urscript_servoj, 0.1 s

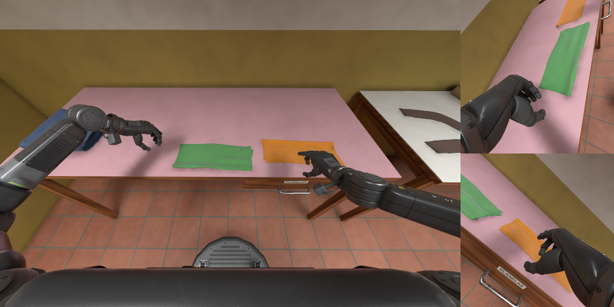R joints 29 84 -62 132 0 -39 81, 395 -298 901, 33 5 -94, 93 16 33, 45, tips 25 25 126, 23 107 124, 5 63 117, -11 45 105, -23 36 85. L joints 42 62 -38 99 83 -64 -22, 477 313 937, 0 0 -100, -71 71 0, 26, tips 14 -27 124, 21 -67 125, 4 -67 125, -13 -68 122, -28 -70 109. Torso joints 327. Base. Head 0 52. Camera 75 0 1411, 61 0 -80, 0 -100 0
servoj([0.5007, 1.4634, -1.0767, 2.2970, 0.0050, -0.6812, 1.4151]) # right
rq_move(135) # right
set_thumb([0.025, 0.025, 0.126]) # right
set_index([0.023, 0.107, 0.124]) # right
set_middle([0.005, 0.063, 0.117]) # right
set_ring([-0.011, 0.045, 0.105]) # right
set_little([-0.023, 0.036, 0.085]) # right
servoj([0.7259, 1.0872, -0.6667, 1.7238, 1.4548, -1.1121, -0.3894]) # left
rq_move(187) # left
set_thumb([0.014, -0.027, 0.124]) # left
set_index([0.021, -0.067, 0.125]) # left
set_middle([0.004, -0.067, 0.125]) # left
set_ring([-0.013, -0.068, 0.122]) # left
set_little([-0.028, -0.070, 0.109]) # left
set_torso([0.327])
set_base([0.000, 0.000, 0.0000])
set_head([0.0002, 0.9011])

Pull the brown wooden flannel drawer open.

rq_move(0) # right
set_thumb([0.015, -0.012, 0.123]) # right
set_index([0.021, 0.106, 0.124]) # right
set_middle([0.004, 0.104, 0.125]) # right
set_ring([-0.012, 0.100, 0.123]) # right
set_little([-0.028, 0.103, 0.104]) # right
set_thumb([0.015, -0.027, 0.124]) # left
set_index([0.021, -0.068, 0.126]) # left
set_head([0.0017, 0.9001])
